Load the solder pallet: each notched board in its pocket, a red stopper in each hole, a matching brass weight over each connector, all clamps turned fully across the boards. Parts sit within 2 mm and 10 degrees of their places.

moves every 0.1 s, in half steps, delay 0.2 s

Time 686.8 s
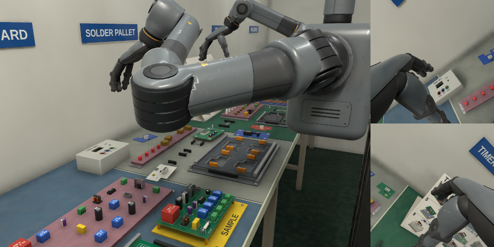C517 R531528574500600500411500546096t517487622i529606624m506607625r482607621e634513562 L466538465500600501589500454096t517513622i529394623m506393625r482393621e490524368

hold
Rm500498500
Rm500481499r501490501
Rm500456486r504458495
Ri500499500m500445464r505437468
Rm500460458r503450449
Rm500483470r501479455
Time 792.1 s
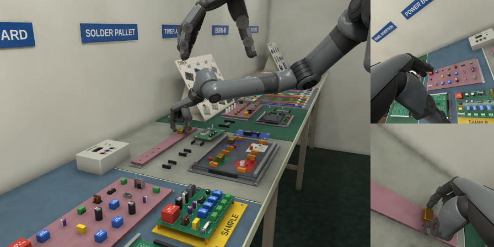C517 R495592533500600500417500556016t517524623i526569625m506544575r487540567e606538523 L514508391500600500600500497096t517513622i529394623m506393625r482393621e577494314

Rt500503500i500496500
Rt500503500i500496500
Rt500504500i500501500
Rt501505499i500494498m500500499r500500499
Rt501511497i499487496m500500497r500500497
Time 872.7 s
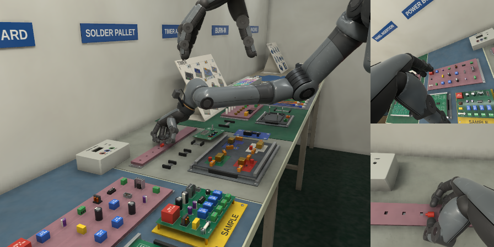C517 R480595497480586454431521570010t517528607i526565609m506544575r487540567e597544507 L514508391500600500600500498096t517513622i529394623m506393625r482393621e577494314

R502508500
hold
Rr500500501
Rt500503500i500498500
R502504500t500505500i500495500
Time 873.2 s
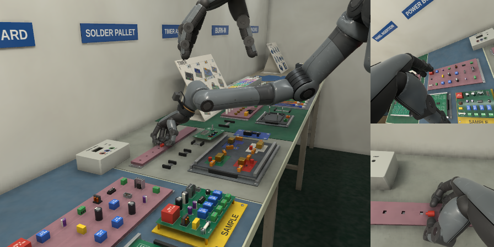C517 R480596497480587455431520570010t517528607i526565609m506544575r487540566e597544506 L514508391499600500600501498096t517513622i529394623m506393625r482393621e577494314

hold
R500502500i500495500
Ri500495500
Rt500501500i500495500
Rt500502500i500495500
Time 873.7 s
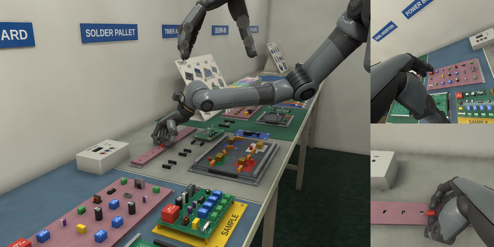C517 R480596497480587455431521570004t517532607i525560609m506544575r487540567e597544506 L514508391500600500600500498096t517513622i529394623m506393625r482393621e577494314

Rt500504500i500495500
Rt500499500i500499500
Rt500502499i500498498m500500498r500500499
Rt501503498i500497497m500500497r500500497
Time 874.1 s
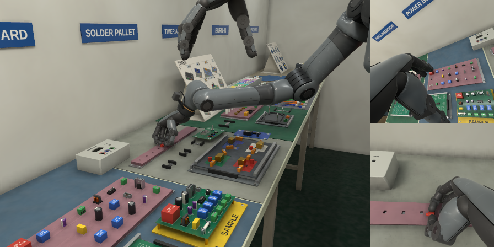C517 R480596497480587454431521570000t517533608i525555610m506544575r487540567e597544506 L514508391500600500600500498096t517513622i529394623m506393625r482393621e577494314

Rm500500497
Rt501505498i500496498m500500497r500500497
Rt500505498m500500497r500500497
Rm500500497r500500497
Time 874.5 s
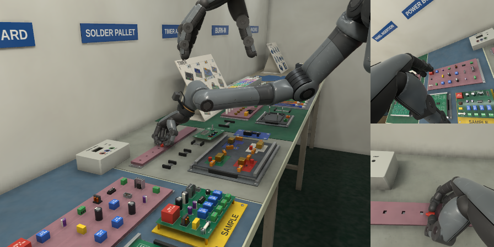C517 R480596497480587454431521570000t518533608i525555609m506544573r487540565e597544506 L514508391500600500600500498096t517513622i529394623m506393625r482393621e577494314

Rm500500497r500500497
Rt500504499m500500497
Rm500500497r500501498
hold
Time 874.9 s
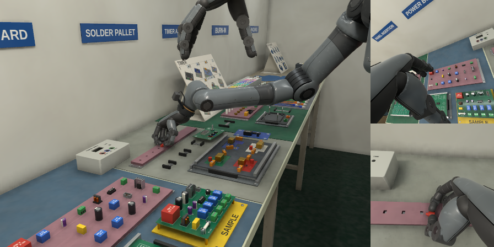C517 R480596497480587454431521570000t517534607i525555609m506544569r487540561e597544506 L514508391500600500600500498096t517513622i529394623m506393625r482393621e577494314

Rr500501499
Rt500503499r500501499
Ri500497498m500500501r500501500
Ri500497499r500500501
Rt500502499m500500502r500499502
Rm500500502
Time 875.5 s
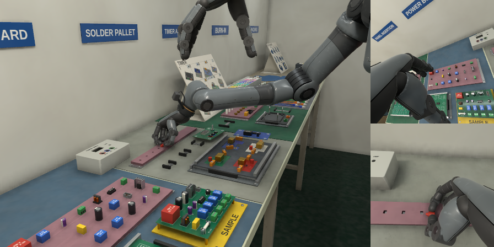C517 R480596497480586454431521570000t517533608i525555609m506544566r487542559e597544506 L514508391500600500600500498096t517513622i529394623m506393625r482393621e577494314

Rm500500502r500500502
R500500500
Rm500500501
Rm500500501r500500501
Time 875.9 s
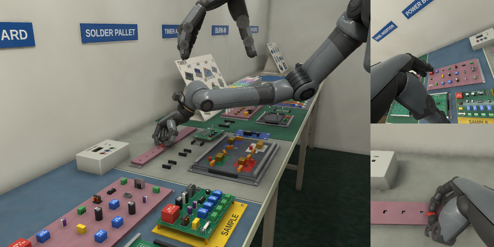C517 R480596497480586454431521570000t517533607i525554609m506544568r487541561e597544506 L514508391500600500600500498096t517513622i529394623m506393625r482393621e577494314

R500498500m500500501
R500494500
R500486502
R500480500
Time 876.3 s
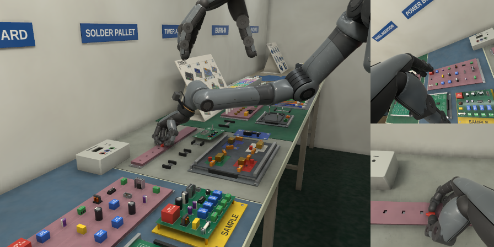C517 R480596497480587454431521570000t517533607i525554609m506544570r487541562e597545506 L514508391500600500600500498096t517513622i529394623m506393625r482393621e577494314

R500474500504498499500
R497470496509494496500
R492476489523482493500
R486484482535470489500
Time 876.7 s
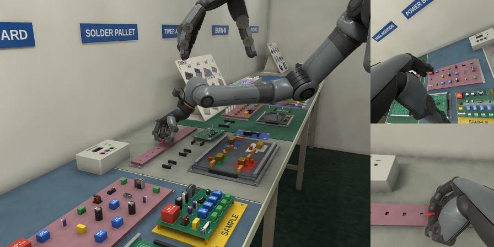C517 R480592497480587455431521570000t517533607i525554609m506544570r487541562e597544507 L514508391500600500600500498096t517513622i529394623m506393625r482393621e577494314

R486492480540466488500
R486496482543466491500
R490498482544466495500
R492498481544466497500e479482498
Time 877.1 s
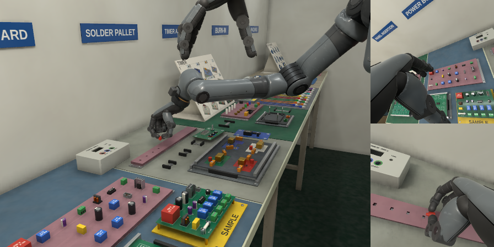C517 R478588495492595470422513561000t517533607i525554609m506544570r487541562e591540508 L514508391500600500600500498096t517513622i529394623m506393625r482393621e577494314

R493500483543466502500e484486499
R491500484544466504500e490490500
R493504483544468506500
R493502483543468510500
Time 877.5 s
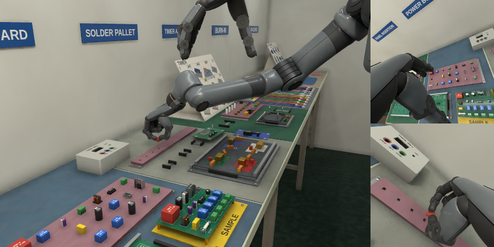C517 R476588492499600507407496537000t517533607i525554609m506544570r487541562e586536507 L514508391500600500600500498096t517513622i529394623m506393625r482393621e577494314

R496502480541466512500t501502500m500500501
R497502482540466515500
R495506483538466517500
R495508483536468517500
